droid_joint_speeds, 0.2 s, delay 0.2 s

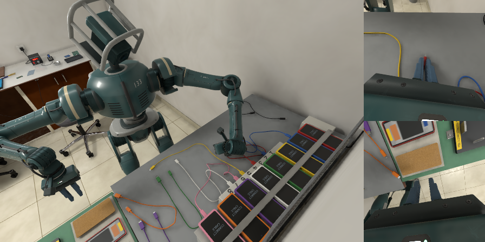R joints 47 89 -48 135 82 -81 39, 332 -329 119, 17 4 -99, 14 -99 -1, 23. L joints 80 51 -107 84 104 -106 -157, 346 344 16, -70 12 -71, 18 98 0, 6. Torso joints 378. Base. Camera 852 -43 766, -70 27 -66, 44 89 -10

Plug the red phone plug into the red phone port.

[0.00, 0.02, 0.00, 0.01, 0.00, 0.02, 0.00, 0.79, 0.21, 0.19, -0.17, 0.18, 0.05, -0.01, -0.04, 1.00, 0.001, 0.000, 0.000, 0.00]
